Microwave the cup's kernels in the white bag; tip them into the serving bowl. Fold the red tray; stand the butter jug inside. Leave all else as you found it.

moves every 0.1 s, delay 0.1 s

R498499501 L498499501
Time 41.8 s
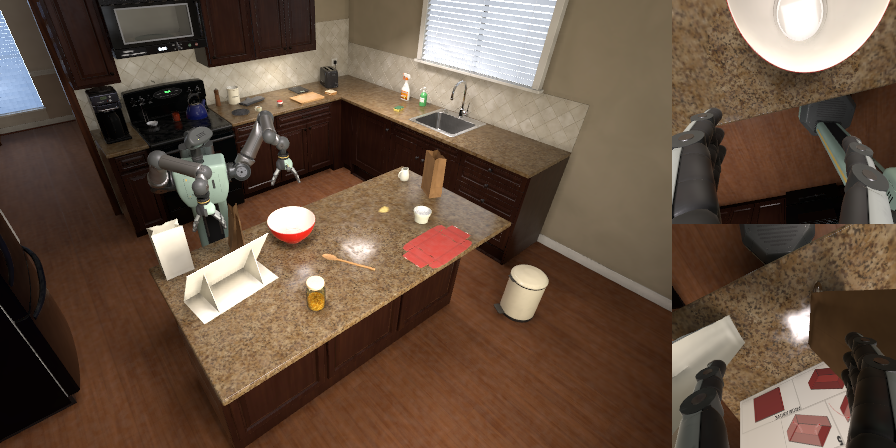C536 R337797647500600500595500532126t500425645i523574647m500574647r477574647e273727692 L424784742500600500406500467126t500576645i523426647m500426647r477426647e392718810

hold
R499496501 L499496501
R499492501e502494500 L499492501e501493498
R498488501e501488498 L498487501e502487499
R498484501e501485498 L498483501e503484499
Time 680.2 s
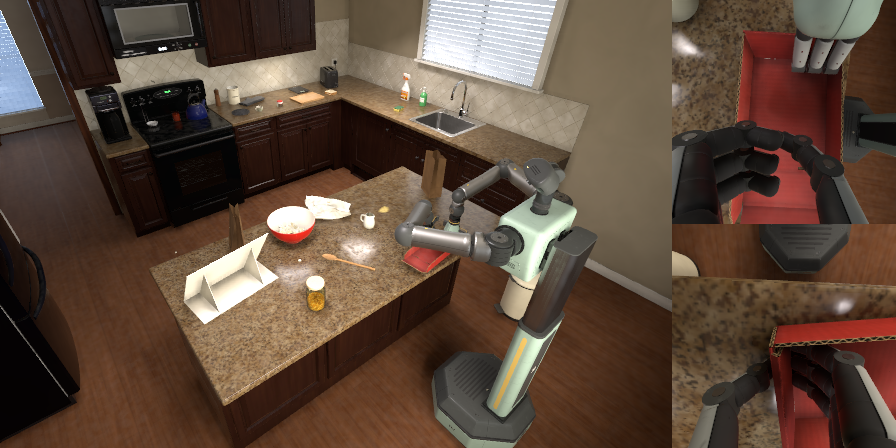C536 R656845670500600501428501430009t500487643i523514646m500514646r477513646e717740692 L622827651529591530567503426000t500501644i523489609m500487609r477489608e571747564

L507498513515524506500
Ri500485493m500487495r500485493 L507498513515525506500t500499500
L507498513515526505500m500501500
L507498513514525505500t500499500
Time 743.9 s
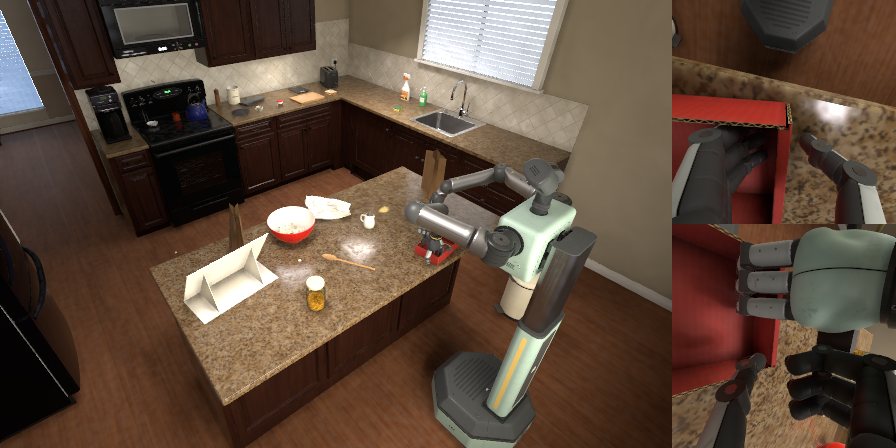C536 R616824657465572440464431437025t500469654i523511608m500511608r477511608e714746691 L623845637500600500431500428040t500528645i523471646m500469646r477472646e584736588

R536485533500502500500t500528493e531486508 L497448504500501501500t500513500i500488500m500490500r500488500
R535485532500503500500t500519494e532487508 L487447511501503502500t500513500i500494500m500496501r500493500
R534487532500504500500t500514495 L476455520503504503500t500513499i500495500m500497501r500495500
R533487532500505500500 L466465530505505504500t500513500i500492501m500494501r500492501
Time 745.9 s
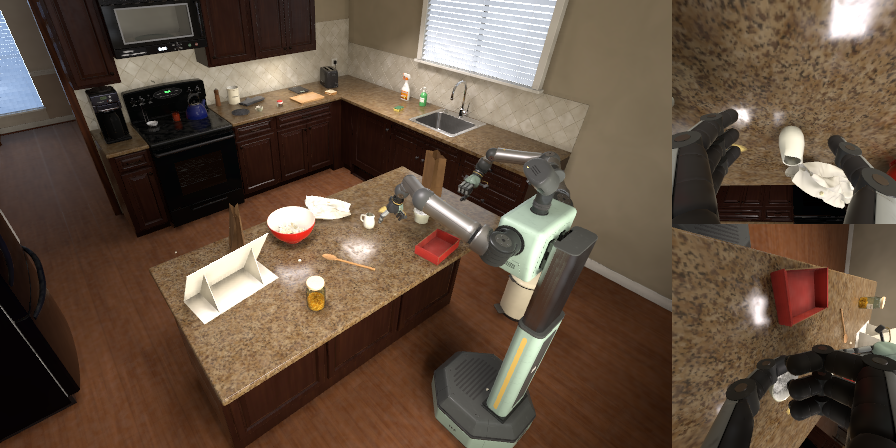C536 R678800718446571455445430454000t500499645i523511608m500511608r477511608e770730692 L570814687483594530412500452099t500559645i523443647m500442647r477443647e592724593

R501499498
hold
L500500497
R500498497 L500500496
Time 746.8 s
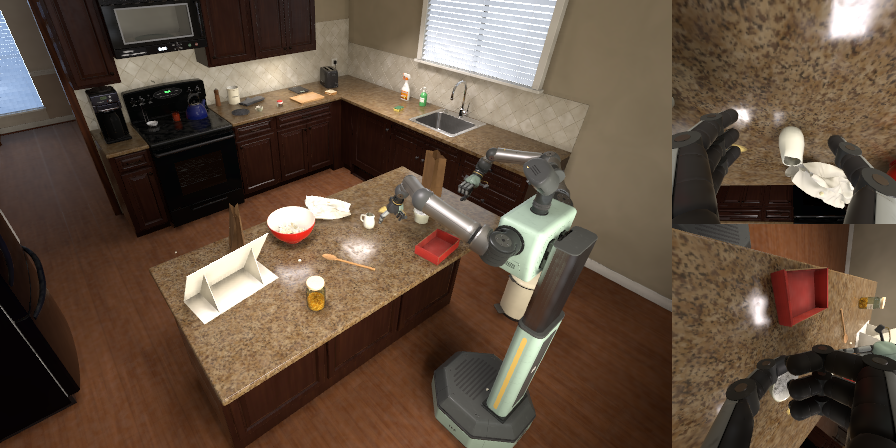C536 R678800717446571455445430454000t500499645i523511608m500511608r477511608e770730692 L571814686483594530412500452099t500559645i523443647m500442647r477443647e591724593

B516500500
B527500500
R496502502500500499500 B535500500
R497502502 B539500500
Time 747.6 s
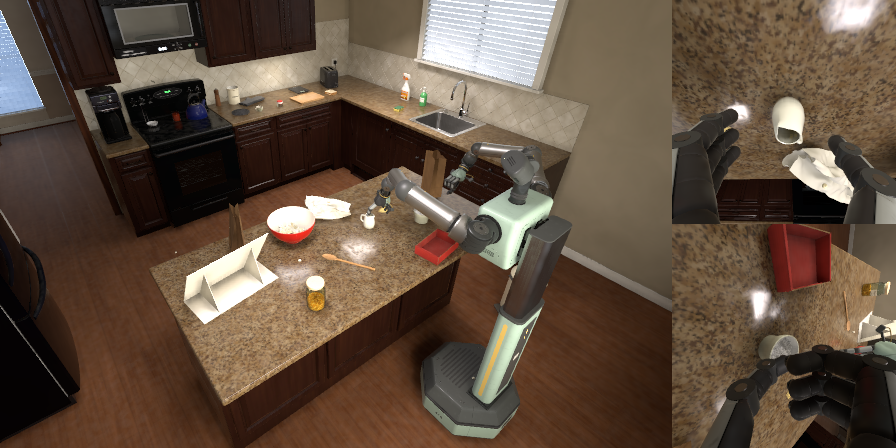C536 R662800737447572455445430454000t500499645i523511608m500511608r477511608e756730710 L554814706483594530412500452099t500559645i523443647m500442647r477443647e577724611

hold
hold
hold
hold
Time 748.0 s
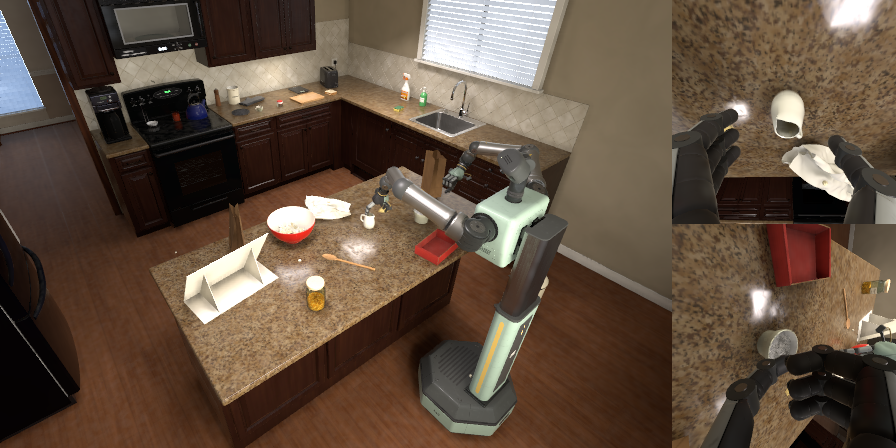C536 R661800739447572455445430454000t500499645i523511608m500511608r477511608e754730714 L553813707483594530412500452099t500559645i523443647m500442647r477443647e573724614

hold
hold
hold
hold
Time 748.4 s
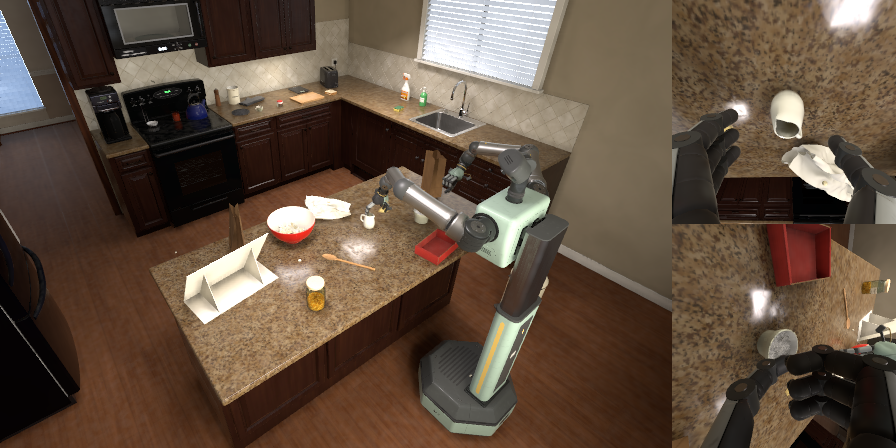C536 R660800739447572455445430454000t500499645i523511608m500511608r477511608e753730714 L553814708483594530412500452099t500559645i523443647m500442647r477443647e574724615

hold
hold
L495513503500498500500
L490528508500496500500
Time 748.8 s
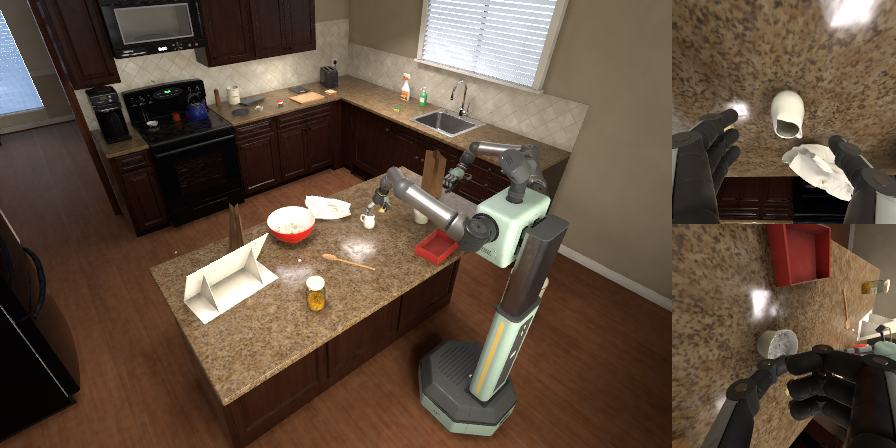C536 R661800739447572455445430454000t500499645i523511608m500511608r477511608e753730714 L553814708483594530412500452099t500559645i523443647m500442647r477443647e574724614

L489534510500496500500
L491532510
L493532509501499500500
L494530508
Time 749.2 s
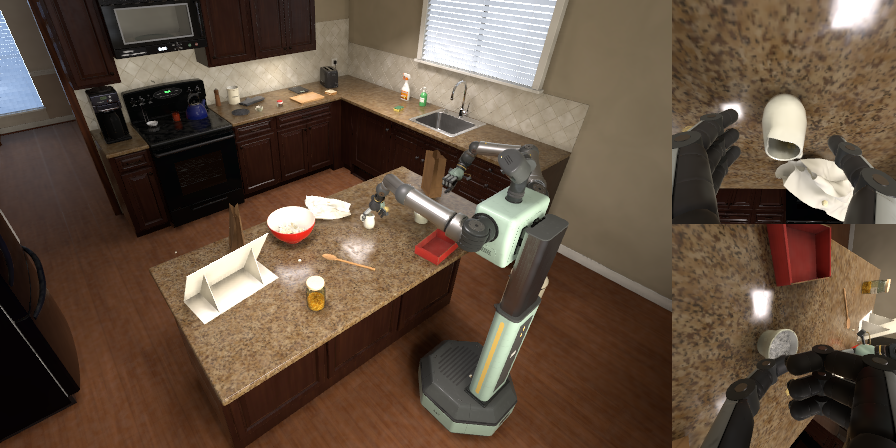C536 R661800739447572455445430454000t500499645i523511608m500511608r477511608e753730714 L548829713482594529415500447099t500559645i523443647m500442647r477443647e578735621

L496523506
L497517504
L498511501
L499506500
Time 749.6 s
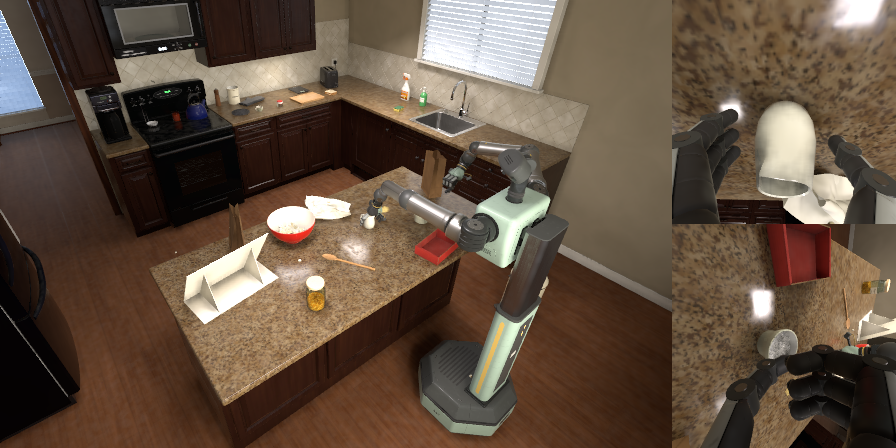C536 R661800739447572455445430454000t500499645i523511608m500511608r477511608e753730714 L546839716482594529415500447099t500559645i523443647m500442647r477443647e583746627

L500502498
hold
hold
hold
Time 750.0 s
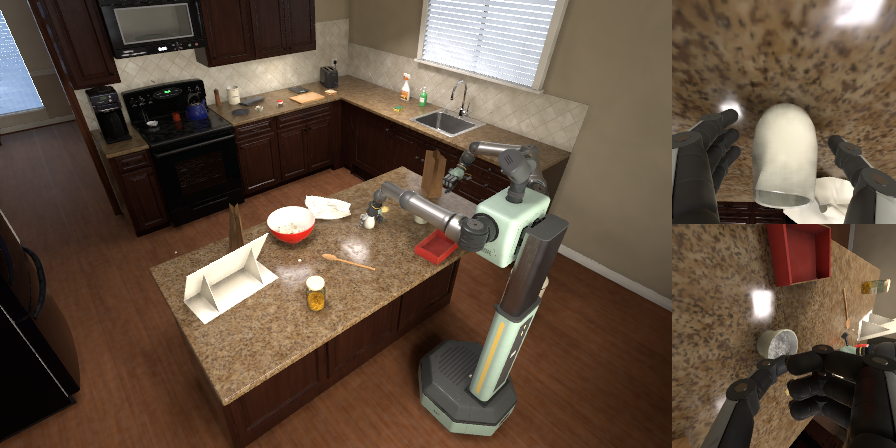C536 R661800739447572455445430454000t500499645i523511608m500511608r477511608e753730714 L546841716482594529415500447099t500559645i523443647m500442647r477443647e584748627

L500499498
hold
Lt500496500i500503500m500503500r500503500
Lt500494500i500504500m500504500r500505500
Lt500495500i500504500m500505500
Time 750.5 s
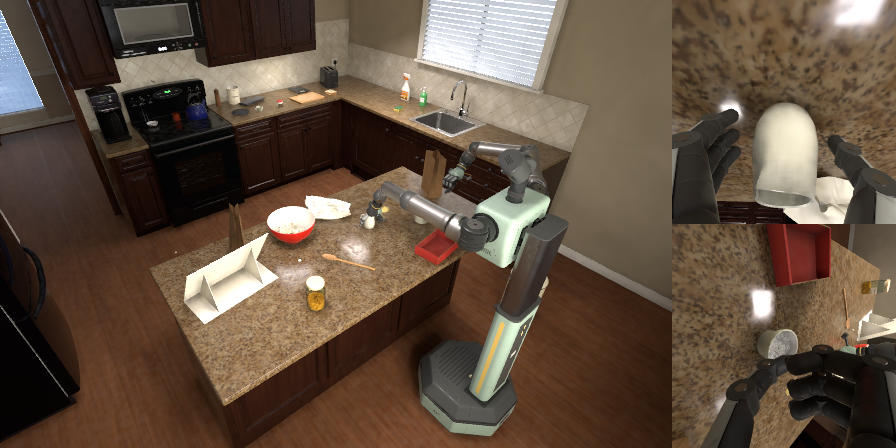C536 R661800739447572455445430454000t500499645i523511608m500511608r477511608e753730714 L546841717482594529415500447096t500557645i523444647m500444647r477444647e585748628

Li500504500m500505500r500505500
Li500504500m500505500r500505500
Lt500498500i500504500m500505500r500505500
Lt500497500i500504500m500505500r500505500
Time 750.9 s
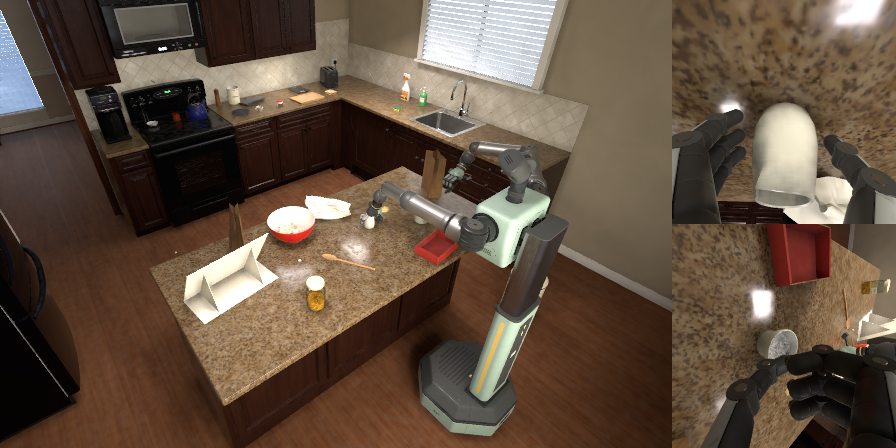C536 R661800739447572455445430454000t500499645i523511608m500511608r477511608e753730714 L546841717482594529415500447087t500554645i523449647m500450647r477450647e585748628

Lt500497500i500505500m500505500r500505500
Lt500496500m500505500r500505500
L500499496t500496500i500505500m500505500r500505500
Lt500496500i500505500m500505500r500505500
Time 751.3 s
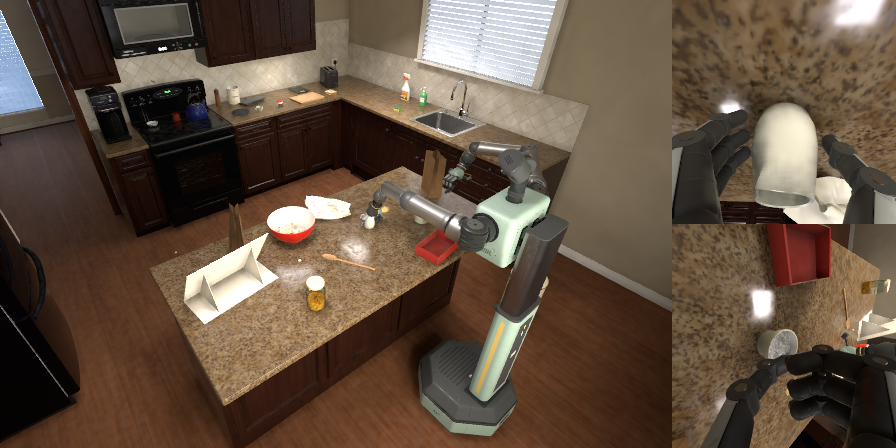C536 R661800739447572455445430454000t500499645i523511608m500511608r477511608e753730714 L546841717482594529415500447078t500551645i523453647m500455647r477456647e585748628

Lt500496500i500505500m500505500r500505500
Lt500496500i500505500m500505500r500505500
Lt500496500i500505500m500505500r500505500
Lt500496500i500505500m500500499r500505500
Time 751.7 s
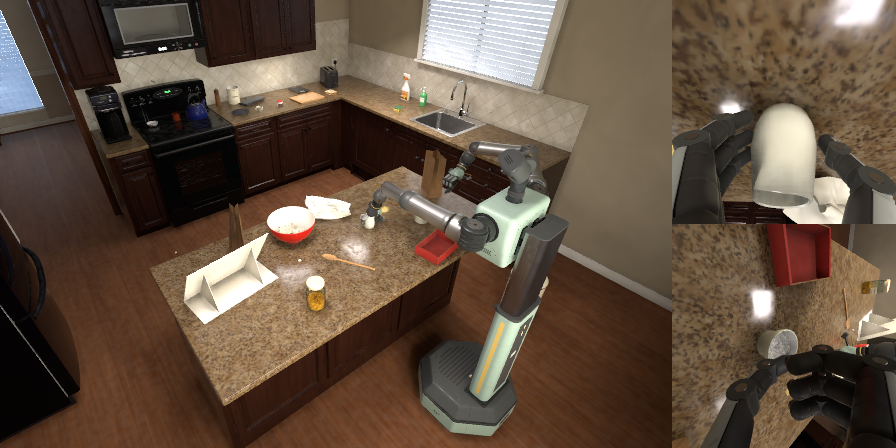C536 R661800739447572455445430454000t500499645i523511608m500511608r477511608e753730714 L546841716482594529415500447069t500547645i523459647m500460647r477461647e584748627

Lt500495500i500505500m500499500r500505500
Lt500495500i500505500r500505500
Lt500495500i500505500r500505500
Lt500501500i500505500r500505500
